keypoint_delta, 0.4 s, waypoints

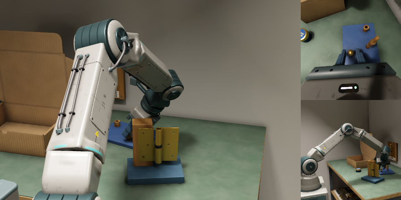R -72 589 1194, -52 79 32, 52 0 85, 32. Base. Camera 1494, 0 38 93, 100 1 0

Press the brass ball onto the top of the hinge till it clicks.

R501501499500498507496499499 B500500500
